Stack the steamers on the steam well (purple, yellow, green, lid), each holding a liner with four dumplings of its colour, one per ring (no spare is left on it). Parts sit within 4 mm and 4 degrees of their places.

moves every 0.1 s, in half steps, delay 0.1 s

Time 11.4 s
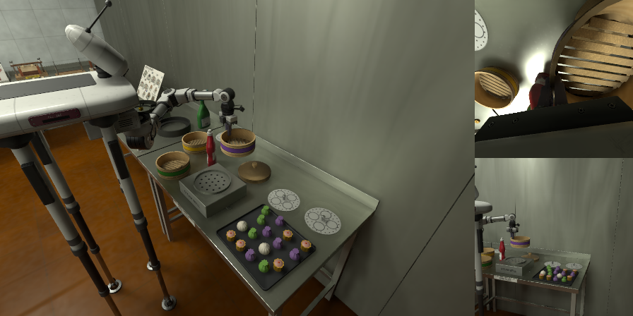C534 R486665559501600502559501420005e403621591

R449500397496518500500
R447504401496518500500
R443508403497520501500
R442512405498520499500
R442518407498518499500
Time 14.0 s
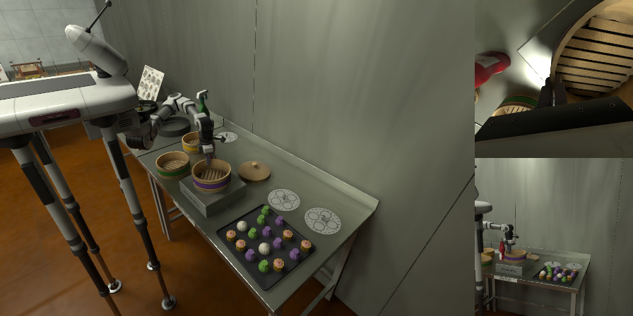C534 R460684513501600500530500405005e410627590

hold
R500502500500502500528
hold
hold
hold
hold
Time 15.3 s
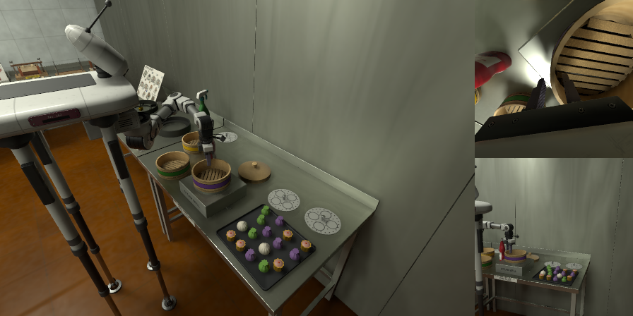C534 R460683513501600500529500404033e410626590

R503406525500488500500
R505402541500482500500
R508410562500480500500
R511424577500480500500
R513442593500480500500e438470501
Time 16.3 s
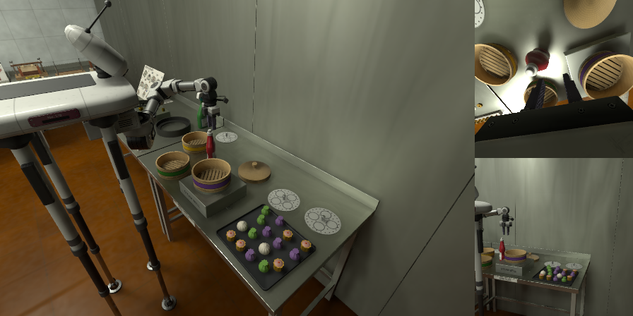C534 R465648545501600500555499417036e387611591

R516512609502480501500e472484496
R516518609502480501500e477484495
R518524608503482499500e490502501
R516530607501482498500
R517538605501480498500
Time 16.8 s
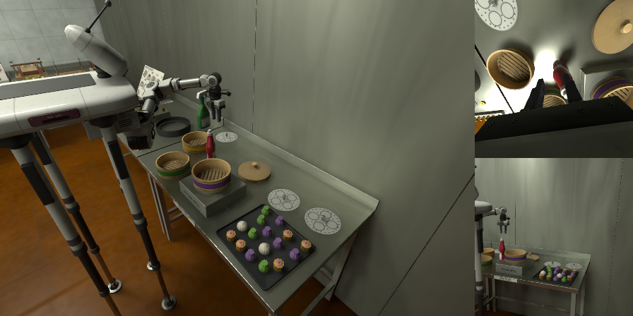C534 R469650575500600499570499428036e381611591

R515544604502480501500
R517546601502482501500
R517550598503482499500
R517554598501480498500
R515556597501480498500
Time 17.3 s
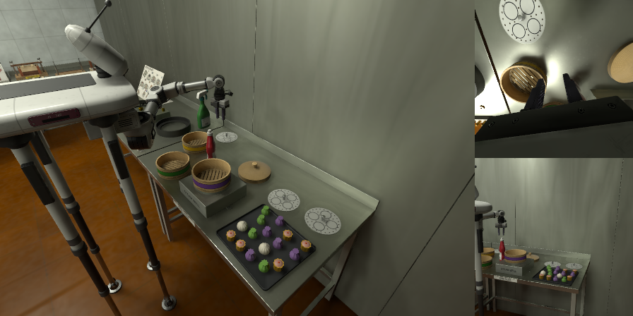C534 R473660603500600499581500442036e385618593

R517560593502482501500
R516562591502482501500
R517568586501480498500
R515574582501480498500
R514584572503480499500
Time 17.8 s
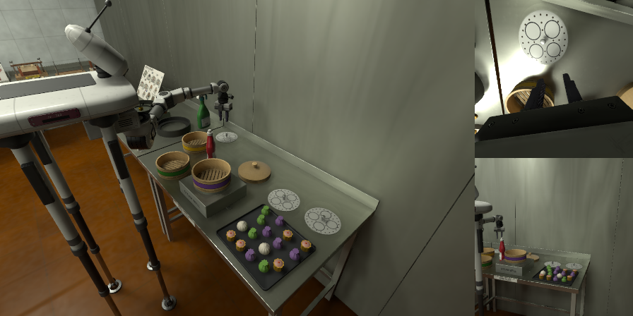C534 R477677630500600499591499459036e394627594

R514592561502482501500
R511592542502484501500
R508584524503486499500
R504562509503488499500
R503538502
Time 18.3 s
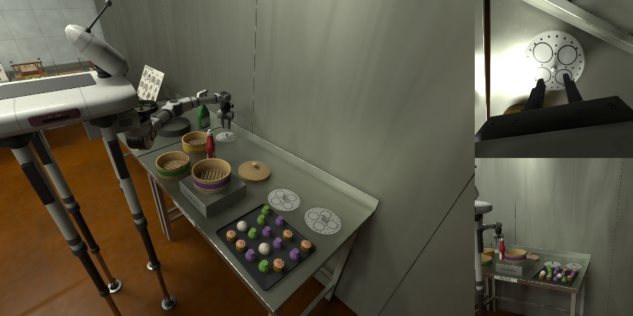C534 R480700645500600500597500474036e405639593

R503518499500496500500
hold
hold
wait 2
R500512500
R500522500501502498500
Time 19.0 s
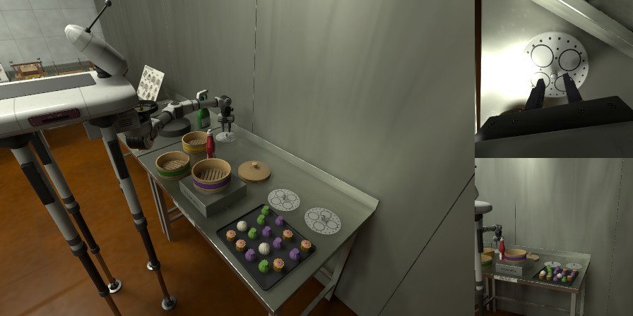C534 R480705645500600500597500478036e406641592

R500528500
R500528500500500500500
R503528499
R503524499
R500518500
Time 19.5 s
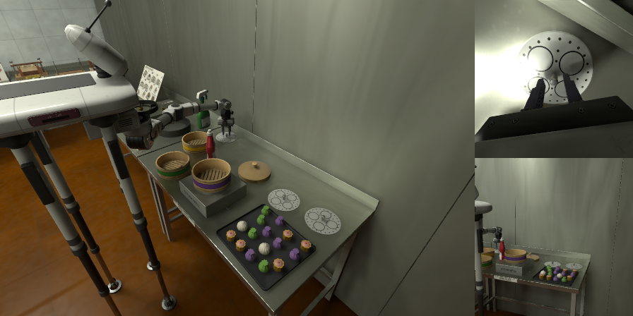C534 R480711645501600500597500477036e407645592

R498512499
R500506500
hold
hold
hold
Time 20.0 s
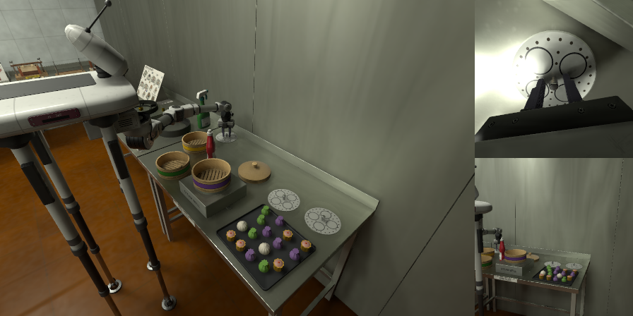C534 R480714645501600500597500477036e407646592

R500500500500500500464
hold
hold
hold
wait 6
R500486500
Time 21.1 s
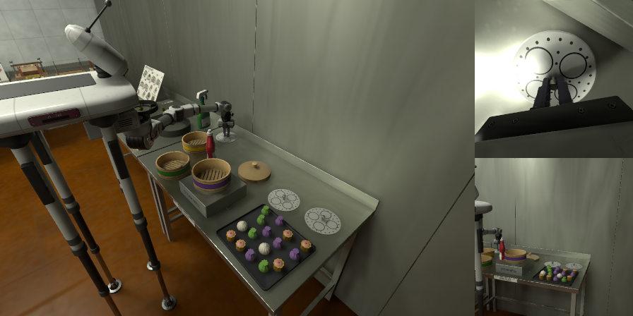C534 R480714645501600500597500477015e407646592

R498468499
R499440497
R498416492500502500500
R498400480500504500500
R497396467500504500500
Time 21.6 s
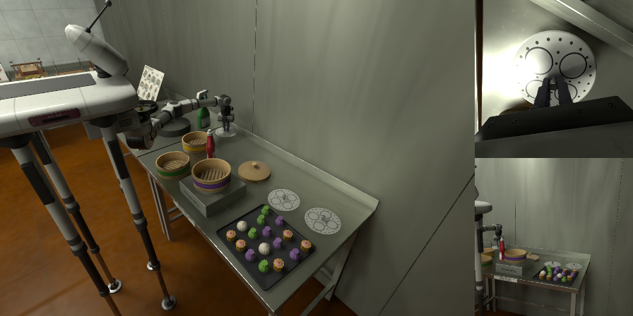C534 R480703644501600501597499477015e405640593

R495398455500504500500
R496402443499504502500
R495408433497504501500
R493414427498504499500
R493420420500504500500
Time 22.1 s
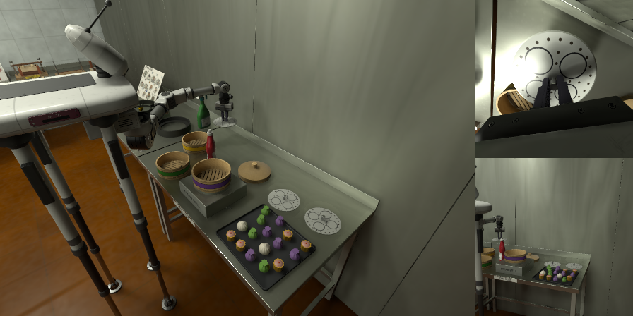C534 R479675629501600500596500473015e396626593

R494424416499504502500
R493428413497506501500
R493432409
R491440405500504500500
R492446400500504500500
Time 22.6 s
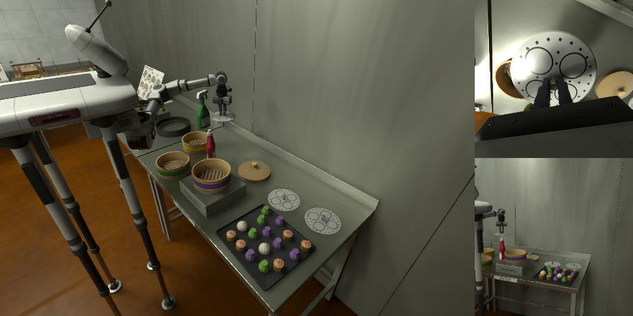C534 R477657609500600500595500469015e388615592

R494452397498504499500
R493458394498504499500
R492468391497506501500
R491474390
R492480389500504500500
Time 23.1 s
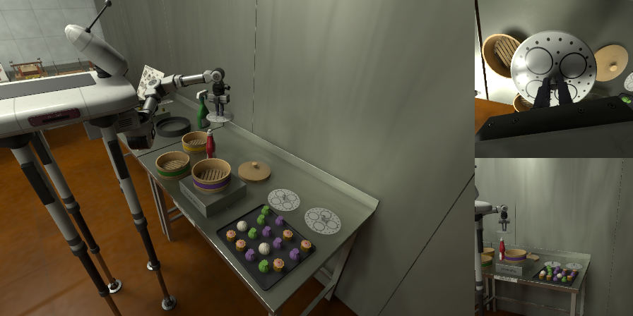C534 R474645578500600500593500464015e385607589

R493484387500506500500
R492490384
R492496384497504501500
R493500387498504499500
R493502387498506499500e548504495
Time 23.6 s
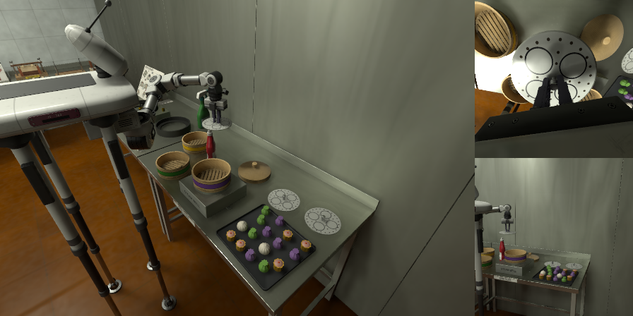C534 R471642548500600501592500461015e389601587

R492506384e558508494
R494512385497504501500e562498487
R493516387497504501500e574508487
R492520389498506499500e577510482
R492530391e585516478
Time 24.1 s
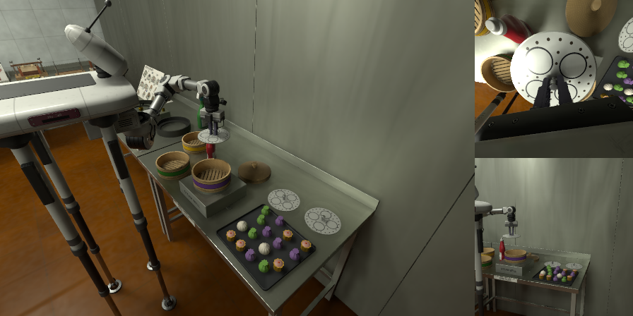C534 R469644521500600500591500458015e405601584

R492540396500504500500e591522472
R492554403499506502500
R494568419e577532471
R496578446498504499500e564554484
R497580470498504499500e541552495
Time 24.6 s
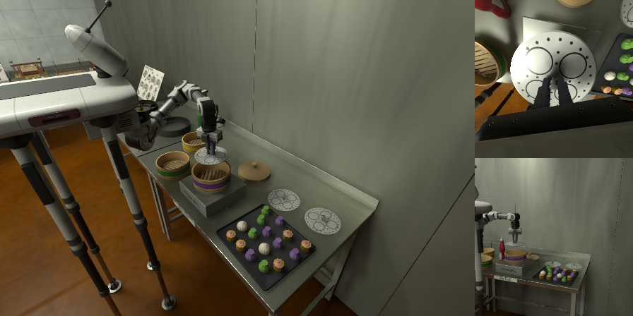C534 R466657495500600501589500454015e427606576

R499562487e519532500
R499538497500502500500
R500516500
hold
hold
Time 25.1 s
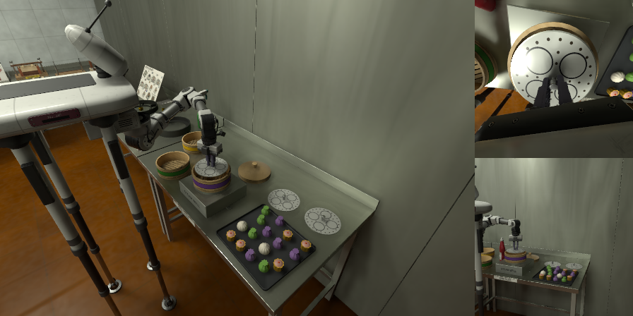C534 R466671491500600500588500452015e433614576

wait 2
R499514502
R499528502
R498536499
R498536499
R498536499
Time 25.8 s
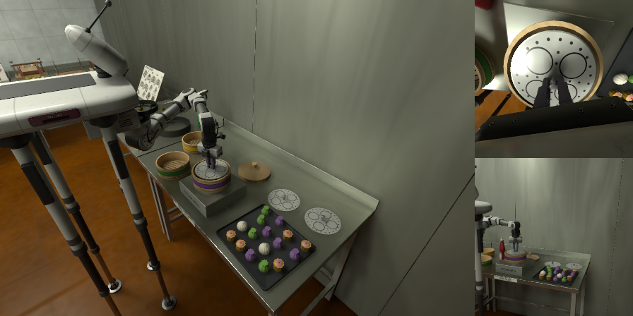C534 R466676491500600500588500452015e434616576

R500536500
R500536500
R500532500
R500528500
R500524500
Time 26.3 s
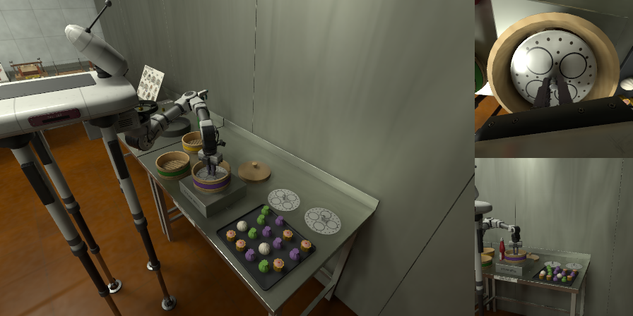C534 R466685491500600500588500452015e435621576

R500516500
R500510500
hold
hold
R500502500500500500538
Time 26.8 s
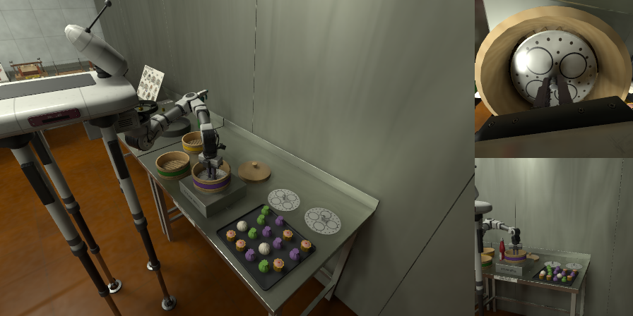C534 R466690491500600500588500452015e436622576

hold
hold
hold
hold
hold
hold
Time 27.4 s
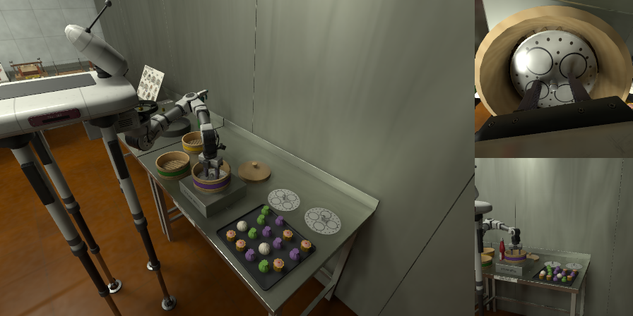C534 R466690491500600500588500452053e436622576

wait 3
R500486500
R501470498
R510444495
R522424490500502500500
R549424479
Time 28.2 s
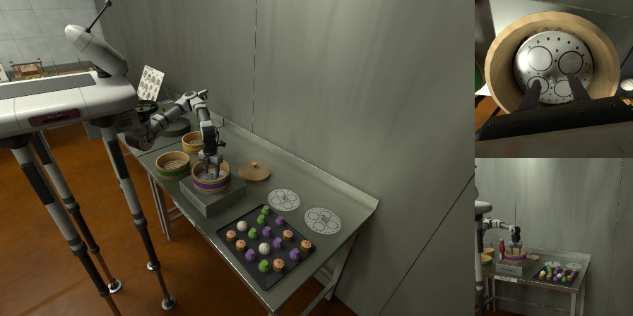C534 R467684491500600500588500452053e435619576

R574440468500502500500
R593464461500504500500
R600486457
R603504456500504500500
R603518456
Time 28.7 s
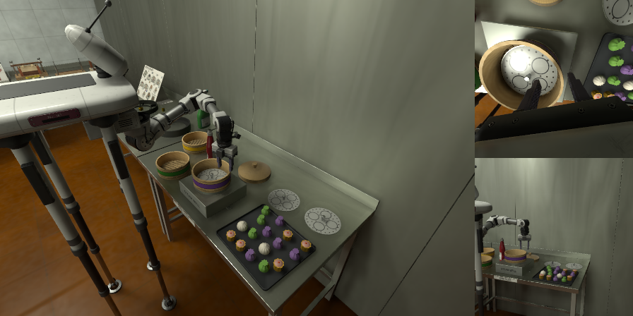C534 R486670482500600500586500449053e446614564

R602530458501502498500
R599540458499502497500
R595548461499504497500
R593556461
R586566464501504498500
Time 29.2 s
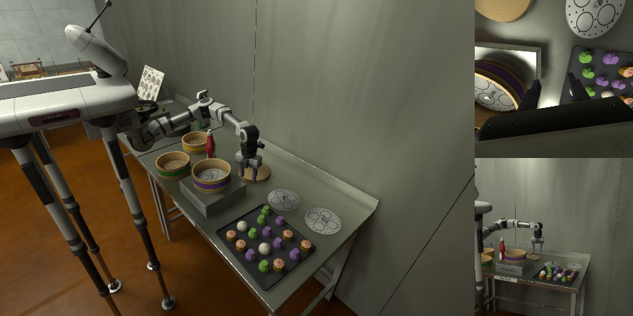C534 R513678470500600500585500447053e461621546

R578574466
R561580474
R541580483499502497500
R521562492
R507540500501502498500
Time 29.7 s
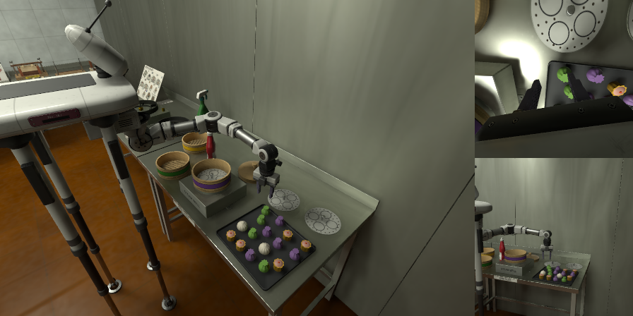C534 R530694463500600500584500445053e469632529

R502520501
hold
hold
hold
hold
hold
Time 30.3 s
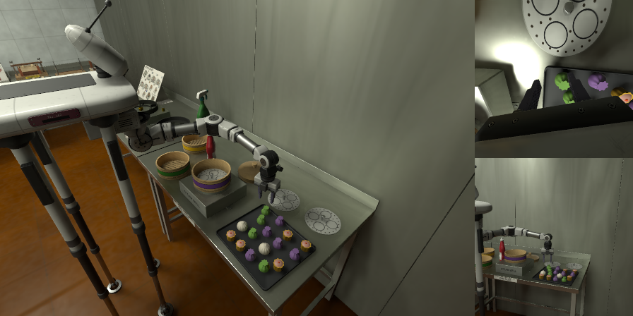C534 R532702462501600500583499444053e470635528

B496496500
B491488500
B484479500
B479471500
B475466500
B473463500
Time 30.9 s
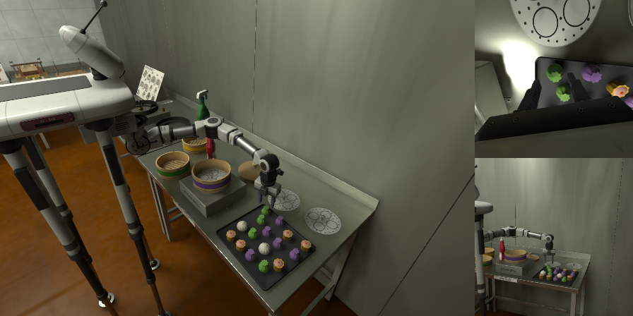C534 R531702453501600500583499444053e469635519

B472463500
B474465500
B477469500
B482475500
B488483500
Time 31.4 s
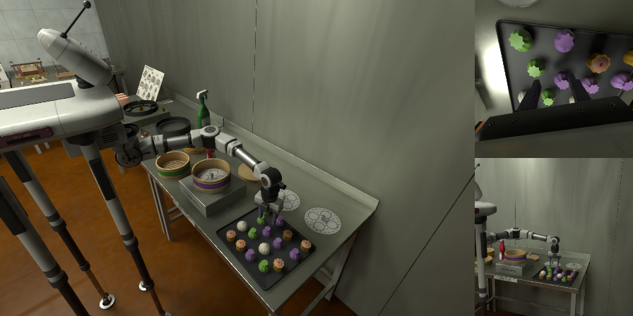C534 R530702429501600500583500444053e468635495

B494491500
hold
hold
hold
hold
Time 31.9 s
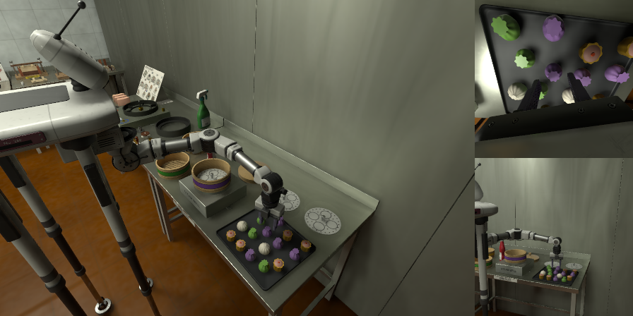C534 R530702423501600500583500444053e468635489

hold
R500512500
R498522499
R499528497
R499528497
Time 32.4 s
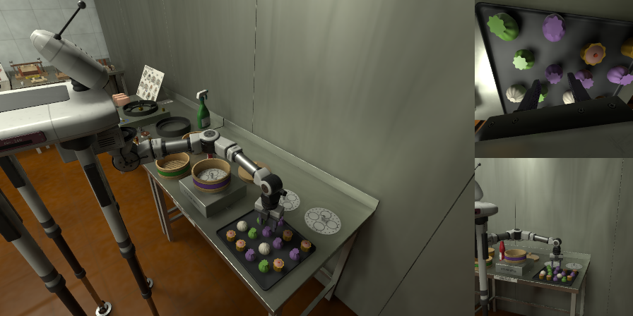C534 R529705423501600500583500444053e468636489

R500530500
R500528500
R500526500
R500522500
R500516500
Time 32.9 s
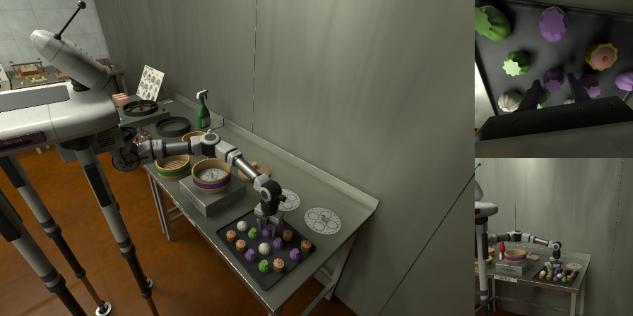C534 R530712423501600500583500444053e468640489

R500510500
hold
hold
hold
R498500499499500502487
hold
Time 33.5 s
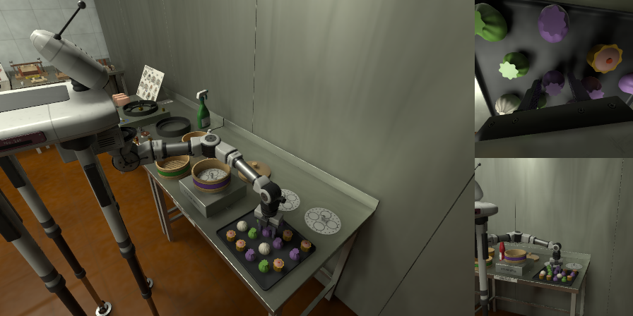C534 R530714423501600500583499444053e468641488

R500500500
hold
hold
hold
hold
hold
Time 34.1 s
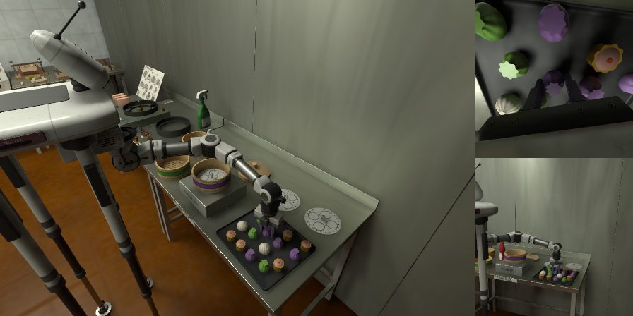C534 R529714423500600500583500444040e468641488

R500488500
R500470500
R495444504
R489424510
R471418527
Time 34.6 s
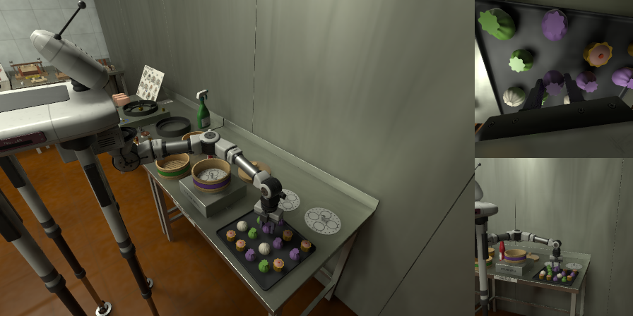C534 R529708423500600500583500444040e468638489

R452422543
R438432558
R430442562
R426450565
R425454564
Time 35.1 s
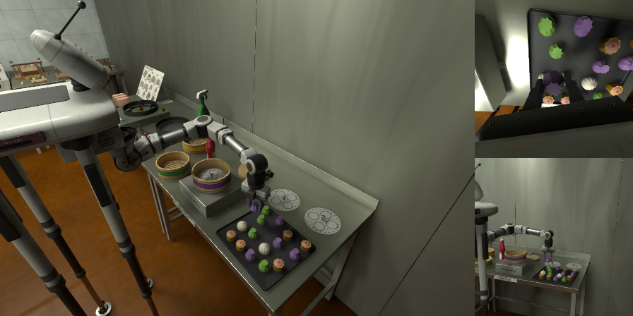C534 R514687437501600500583499444040e460626507

R424456565
R423456567
R424458568
R422460569
R422464569
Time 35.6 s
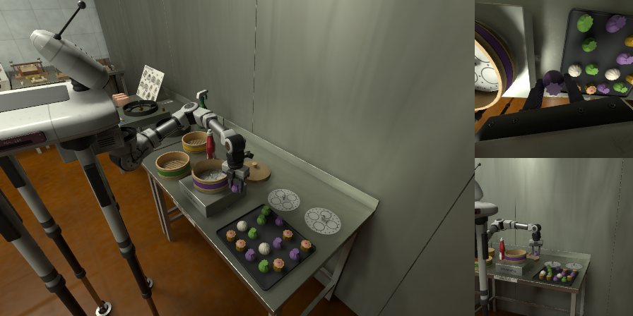C534 R494676454500600500583500444040e444618527

R420470571
R418478571
R418490571
R424512565
R433534557
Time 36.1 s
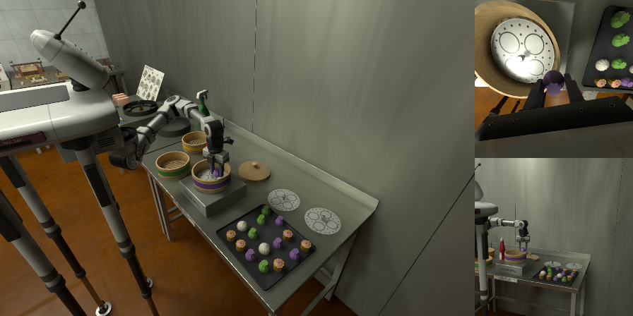C534 R473670473500600500583500444040e420615544

R457556539
R478568519
R494562506
R499546502
R500532500
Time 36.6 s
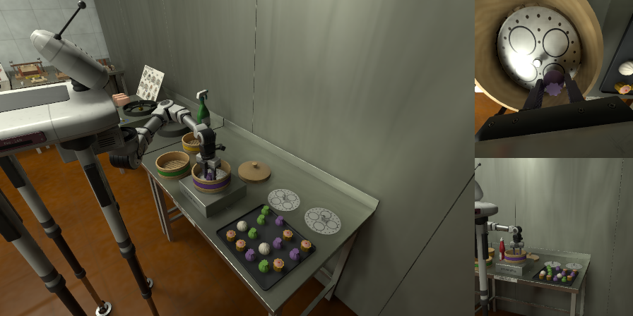C534 R465684480500600500583500444040e407623551

R500522500
R501514498
R500510500
hold
hold
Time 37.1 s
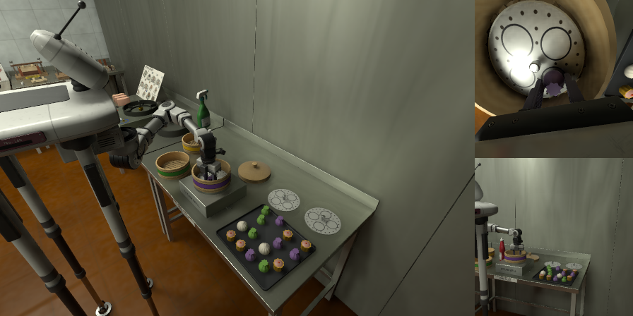C534 R465689480500600500583500444040e408626551

hold
hold
R500500500500500500513
hold
hold
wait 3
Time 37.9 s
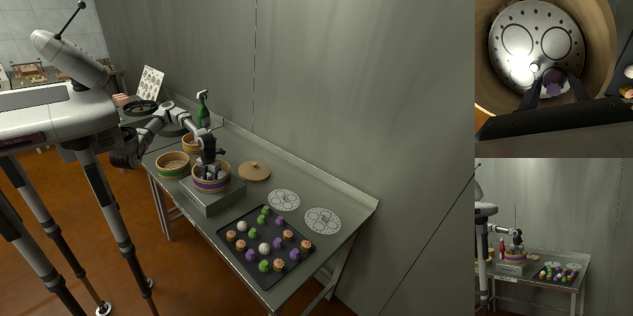C534 R465689480500600500583500444053e408626551

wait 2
R500488500
R500470500
R504444498500502500500
R510424495500504500500
R528422485500506500500
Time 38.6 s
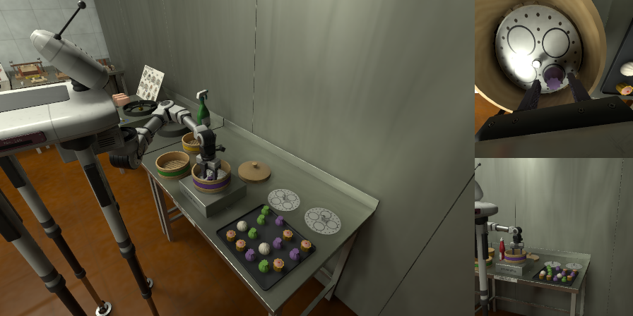C534 R465685480500600500583500444053e408623551

R550434472500508500500
R575464462500510500500
R591492453500510500500
R597510450500510500500
R597520450500510500500
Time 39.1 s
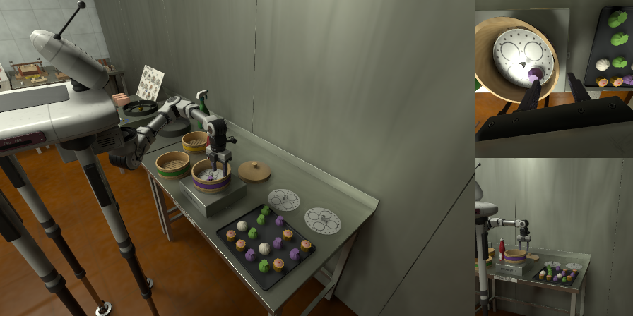C534 R477670473500600500579500438053e423616542

R596528452501510498500
R595532453501510498500
R594536452499510497500
R592540451499510497500
R594542452501510498500
